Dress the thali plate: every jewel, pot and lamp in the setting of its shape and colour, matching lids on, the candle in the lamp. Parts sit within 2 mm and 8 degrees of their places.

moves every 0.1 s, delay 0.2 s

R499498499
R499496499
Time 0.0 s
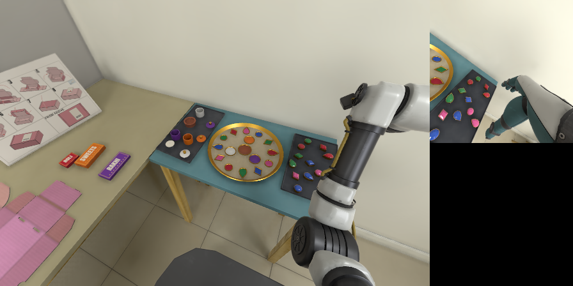C549 R592605344500600500541500591096t515488623i521606624m504606625r487607622l472604602e547609276 E524545

R499490499e501492499
R498483500e500484498
R498475500e500476497
R498471499e501473497
R499469499e502471498
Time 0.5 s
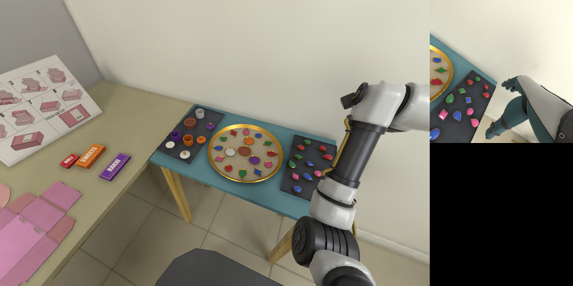C549 R592604345500600500541500591096t515488623i521606624m504606625r487607622l472604602e547607277 E524545

R499471499e501472497
R499473500e501473497
R499476500e500475496
R499476500e500475496
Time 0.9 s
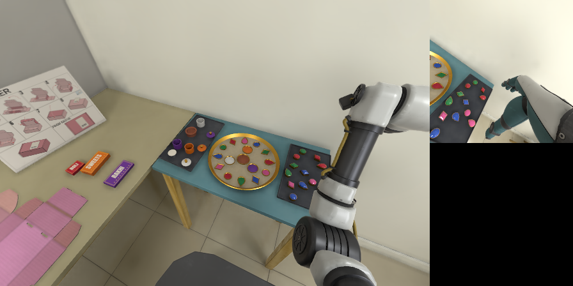C547 R594603348500600500541500591096t515488623i521606624m504606625r487607622l472604602e549606280 E524545

R498475499e500475496
R498475500e500475497
R498476500e500476497
R499478500e500477497
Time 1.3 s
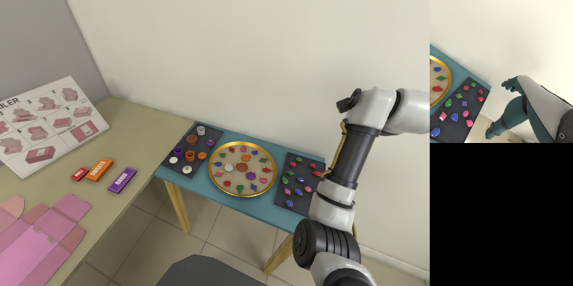C546 R595604350500600500541500591096t515488623i521606624m504606625r487607622l472604602e550606281 E524545

R499478499e500477497
R499478499e500477497
R498476500e500476498
R498478500e500477498
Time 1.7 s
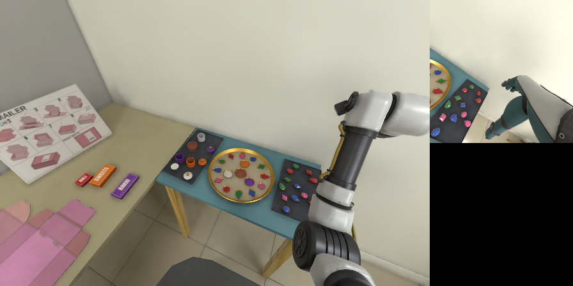C546 R595605352500600500541500591096t515488623i521606624m504606625r487607622l472604602e551607282 E524545

R498483500e499481496
hold
R499496499
hold
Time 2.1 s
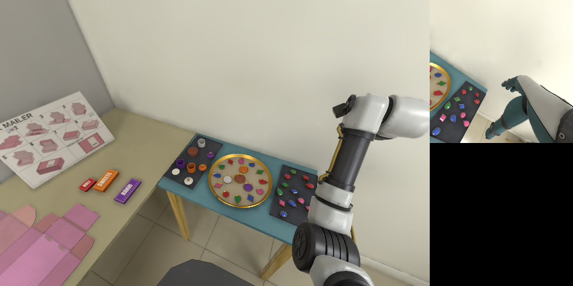C545 R596607353500600500541500591096t515488623i521606624m504606625r487607622l472604602e551608282 E524545

hold
hold
hold
hold
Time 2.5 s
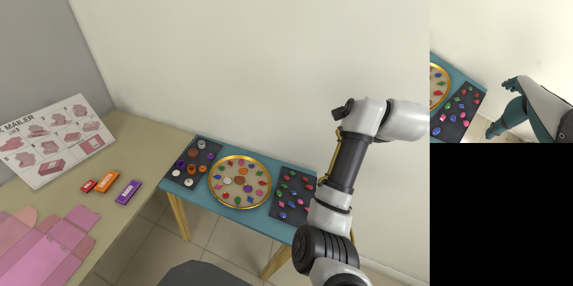C545 R596607352500600500541500591096t515488623i521606624m504606625r487607622l472604602e551609281 E524545

R498497500i499500500m500490500r500497501
Ri497500500m500466493r500476499l501488505
Ri495500500m501445471r501442481l505457504
Ri495500500m502451457r502440455l507437481
Rm501473461r502462451l505450456
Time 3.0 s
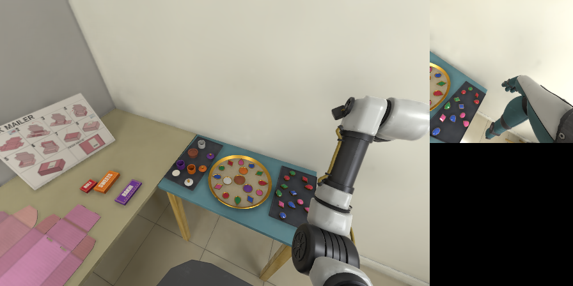C545 R596607353500600500541500591091t515488623i519606624m504583622r487591622l473597606e551609282 E524545

Rm501492479r502488467l503477458
Rm501498493r501499488
Rm501499495l500501491
Rr500500498l500501496
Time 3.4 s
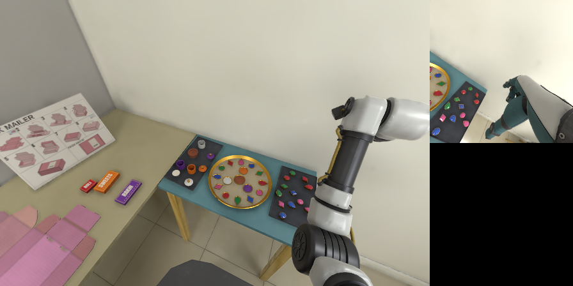C545 R596607353500600500541500591072t515488623i515605624m506544579r490539572l479538566e551609282 E524545

R501501498500501500500m500500497r500500498l500501497
R505508494500503500500r500500496
R512518489500505501500
R519528483500508501500r500500498
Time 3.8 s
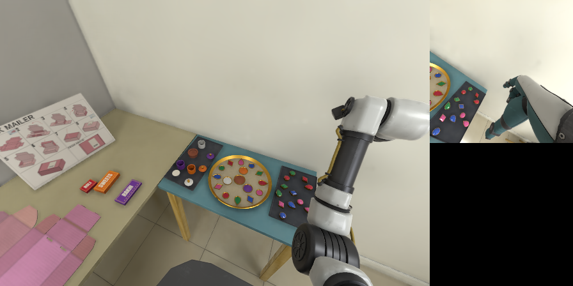C545 R596608352500600500542500591072t515488623i515605624m506544575r490540569l479539560e551609281 E524545

R525536476500510501500
R529543470499512501500
R532547463500514501500
R533549458500514501500
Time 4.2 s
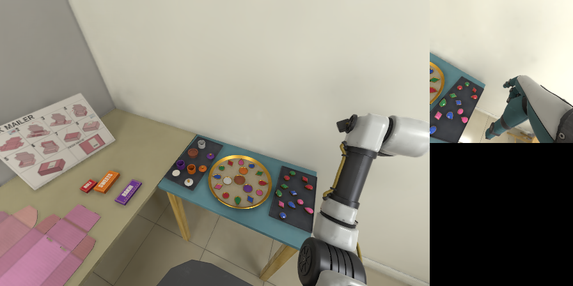C545 R604619345498600500551501586072t515488623i515605624m506544574r490540566l479539560e556618271 E524545

R533550452500514500500
R532548447499514499500
R529545444499513499500
R525539445500512498500
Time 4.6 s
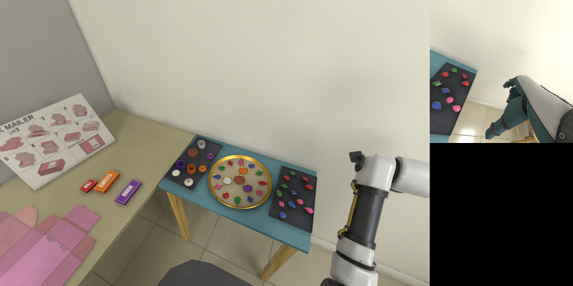C545 R617639330497600500566502575072t515488623i515605624m506544574r490540566l479539560e563628250 E524545

R522534447500510498500
R518528450500508498500
R514522455500507499500
R510518460500505499500
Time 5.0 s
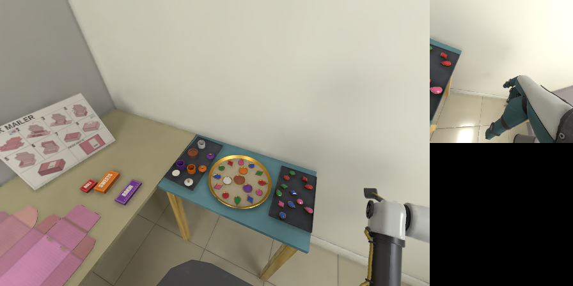C545 R627654309499600500577501564072t515488623i515605624m506544574r490540566l479539560e570632227 E524545

R507514467500504499500
R504510474
R502506482500502500500
R501503489
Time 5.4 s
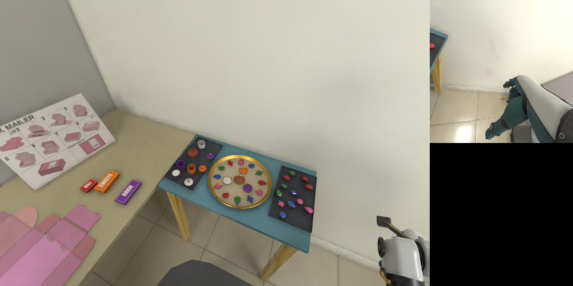C545 R631661295500600500581500559072t515488623i515605624m506544574r490540566l479539560e573630210 E524545

hold
hold
hold
hold
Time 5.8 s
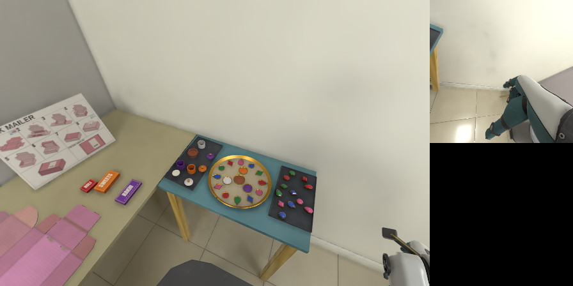C545 R632663291500600500581500558072t515488623i515605624m506544574r490540566l479539560e575629206 E524545

hold
R499498501
R498497501
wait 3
B501501502
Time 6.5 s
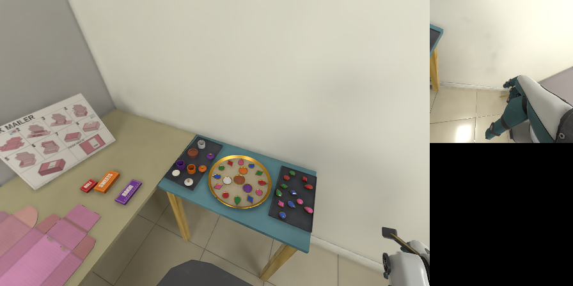C545 R631662291500600500581500558072t515488623i515605624m506544574r490540566l479539560e575629206 E524545

B506504511
R499499501 B513509526
B521516542
B527521555
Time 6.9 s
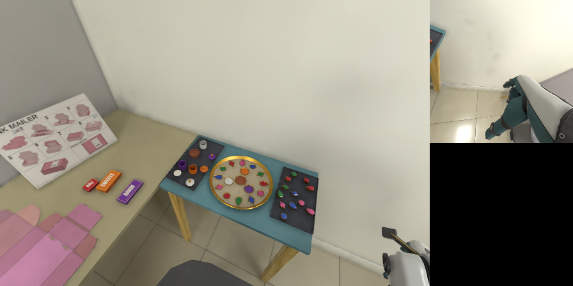C545 R631662292500600501581500558072t515488623i515605624m506544574r490540566l479539560e574629209 E524545

B533525565
B536528572
B538530576
B536530575
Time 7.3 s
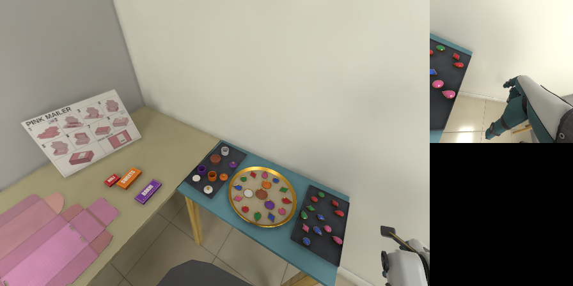C545 R631662292500600500581500558072t515488623i515605624m506544574r490540566l479539560e574629208 E524545

B535528572
B531525565
B527521555
B520515540
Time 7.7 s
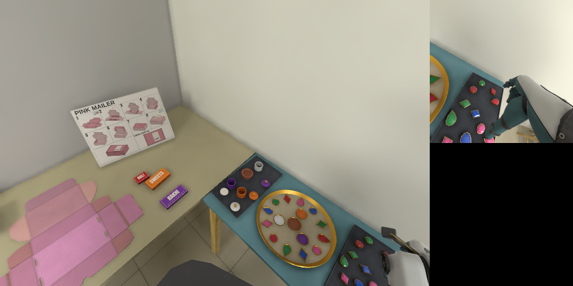C545 R631662291500600500581500558072t515488623i515605624m506544574r490540566l479539560e574629206 E524545

B512509524
hold
hold
hold
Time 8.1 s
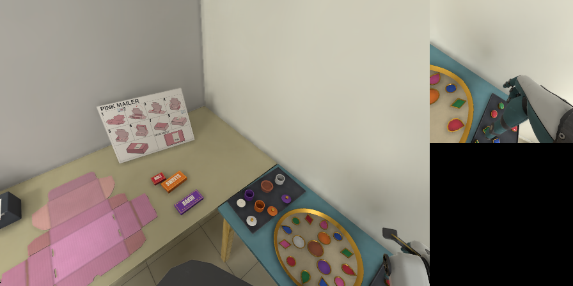C545 R632662290500600500581500558072t515488623i515605624m506544574r490540566l479539560e575629204 E524545

hold
hold
hold
hold
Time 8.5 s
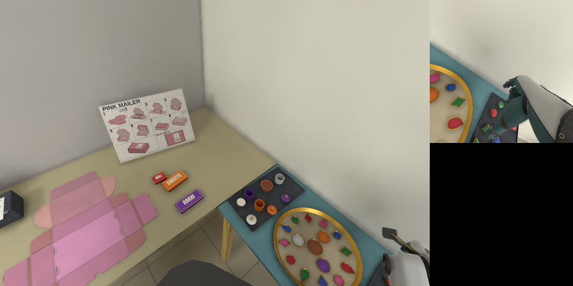C545 R631662291500600500581500558072t515488623i515605624m506544574r490540566l479539560e574629207 E524545

hold
hold
hold
E489501
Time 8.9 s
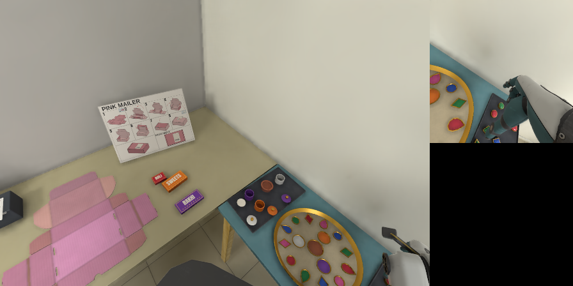C545 R631662291500600500581500558072t515488623i515605624m506544574r490540566l479539560e575629206 E524545

E465503
E432506
E398509
E371511
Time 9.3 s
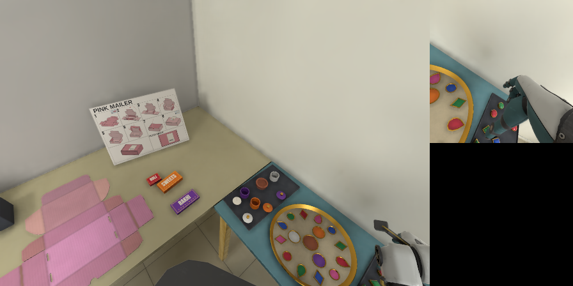C546 R624662305500600500575500567072t515488623i515605624m506544574r490540566l479539560e577629215 E518545

E356512
E355512
E368511
E393509
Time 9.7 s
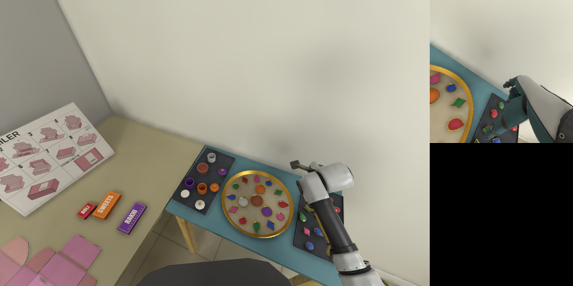C548 R568661362500600500529500596072t515488623i515605624m506544574r490540566l479539560e575628260 E487548

E429506
hold
hold
hold
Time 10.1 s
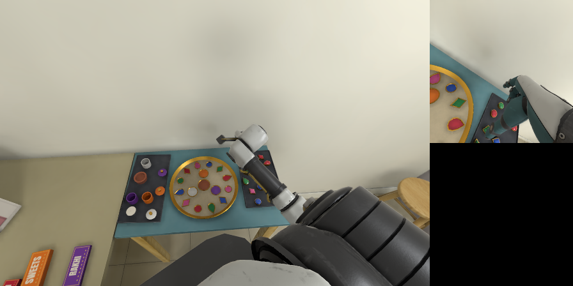C550 R517661379500600500492500600072t515488623i515605624m506544574r490540566l479539560e560628287 E465550

hold
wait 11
R501500498t500509502i500485502
R504502496500499500500t500512502i500483502
R514507492500498500500t500512501i500485501
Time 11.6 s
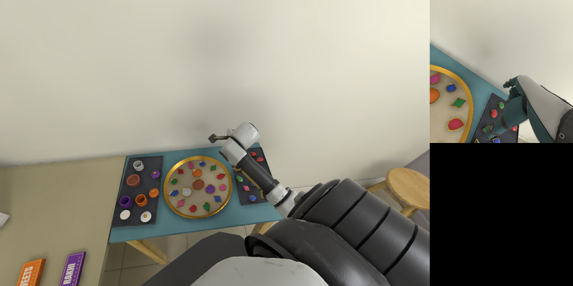C550 R514661380500600500490500599071t515488623i515605624m506544574r490540566l479539560e559627288 E464550

R525513487500497500500t500510500i500489500
R539520480500496500500t500509500i500489500
R548525475500495500500t500510500i500489500
R553528472500494500500t500510500i500489500
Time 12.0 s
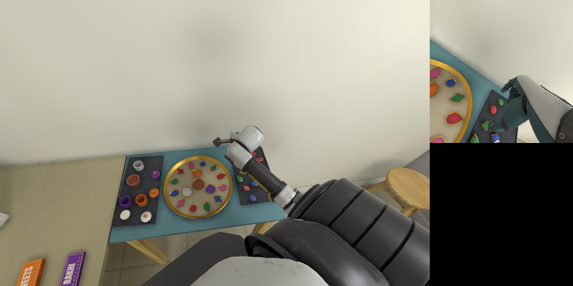C550 R521665376500600500487500599046t515503625i515585626m506544574r490540566l479539560e573622285 E464550

R554529471500494500500t500509500i500495500
R553529472500494500500t500508500i500496500
R551528473500494500500t500499500
R543524477500494500500t500507499i501489498m500500499r500501499l500500499
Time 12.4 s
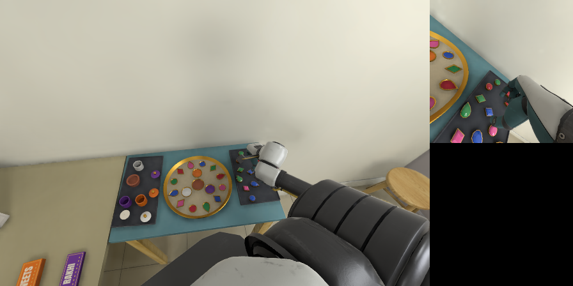C550 R540676366500600500480500598029t515514625i515574626m506544574r490540566l479539560e595602281 E464550

R534518482500495500500t500504500i500499500m499500500r500501500
R521511489t500505500m499500500
R511506494t500502500m500500501
Rl501500501
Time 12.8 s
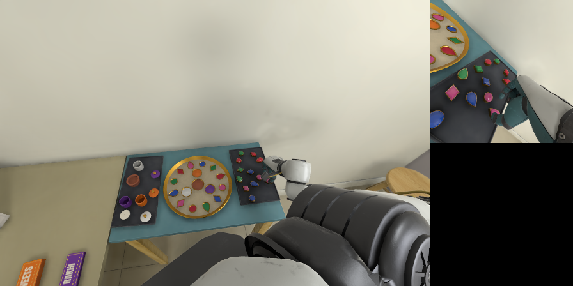C550 R556685358500600500473500596021t515520625i516569625m506543574r490540566l478539559e602591280 E464550

hold
hold
hold
hold
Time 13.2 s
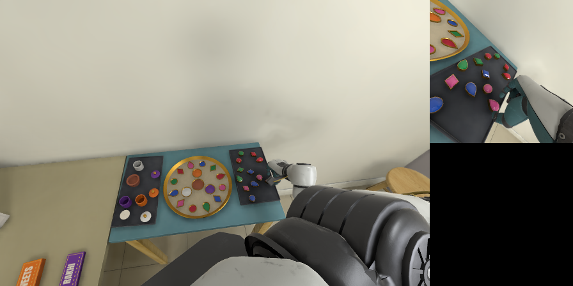C550 R558686357500600500473500596021t515521625i515572626m506543575r490541566l479539560e602591279 E464550

hold
R498498501
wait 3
R499501500500499500500
R499503499500498500500
R499506499500497499500
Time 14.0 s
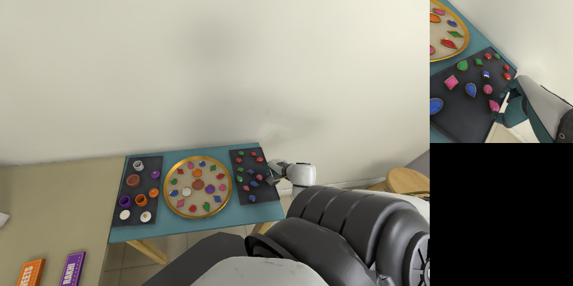C550 R558686358500600500473500596021t515521625i515572626m506543575r490541566l479539560e602592279 E464550

R499507499
R499507500
R499506500
hold
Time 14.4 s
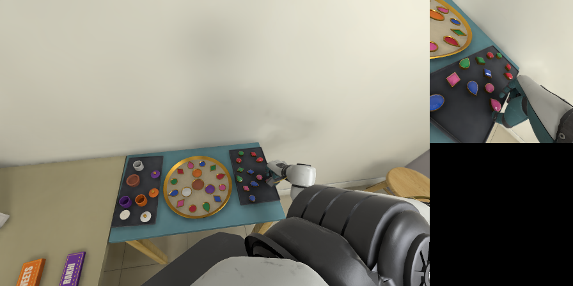C550 R558688357500600500470500595021t515521625i515572626m506543575r490541566l479539560e600596277 E464550

Ri500501500
hold
Ri500502500
hold
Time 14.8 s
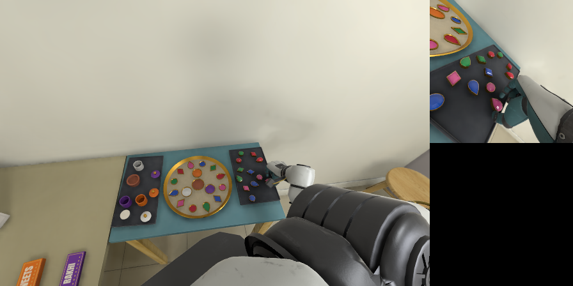C550 R558689358500600500470500595021t515521624i515571625m506543575r490541566l479539560e599597277 E464550

hold
R500499499
R500498499
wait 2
Ri499501500
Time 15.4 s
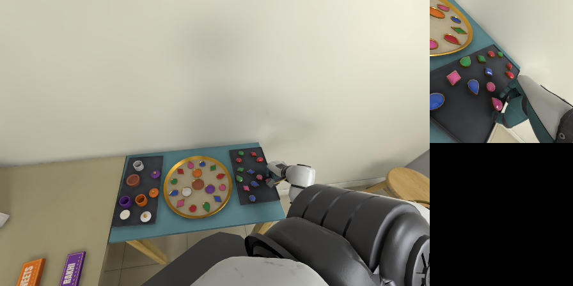C550 R558689357500600500470500595021t515521624i515572625m506544575r490541566l479539560e600596277 E464550

hold
Rt500505500i500496500
R498498498i500495500
R497497495t500505500i500495500
Rt500505500i500495500
Ri500495500
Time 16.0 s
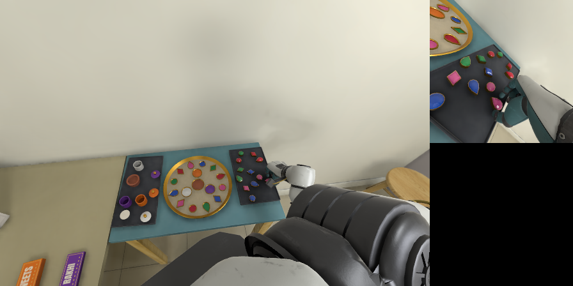C550 R558689357500600500470500595016t515525624i515570625m506543575r490541566l479539560e600596276 E464550

Rt499504500i500495500
Rt499504500i500494500
Rt500504499i500495499m500500499r500500499l500500499
Rt501509497i501491497m500500497r500500497l500500498
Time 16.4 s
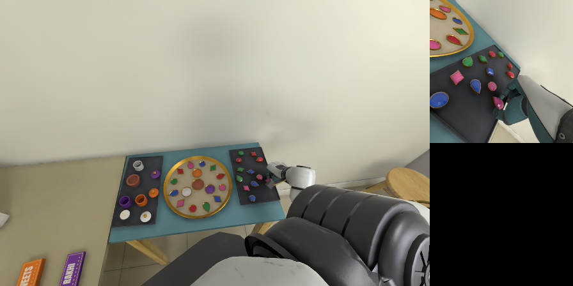C550 R558689356500600500470500595010t515529625i515565626m506543575r490541566l479539560e600596276 E464550

Rt502513496i502488496l500500497
R499498500m500500497r500500497
R499493500t501514496i502487496m500500497r500500497l501500497
R499488500m500500497r500500497
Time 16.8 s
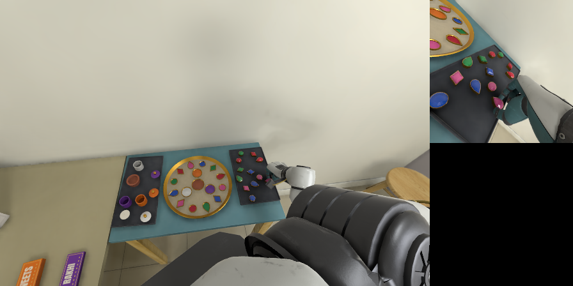C550 R558689356500600500470500595009t515530624i515564625m506544572r490541563l479539557e600596276 E464550

R498483501m500500497r500500497l501501498
R496482502500501500500m500500497r500500497l500500498
R489486508500504500500
R480491515500507500500m500500497r500501497l500500498
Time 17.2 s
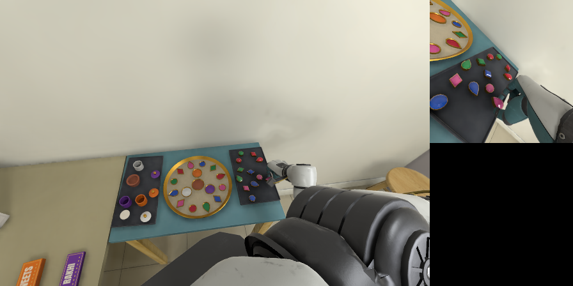C550 R557684356500600500470500596009t515530624i515564625m506544568r490540560l479540554e603588281 E464550

R465496521500513500500
R452498524500517500500m500500497l500501498
R440499525500521500500r499501499
R434499525500523500500
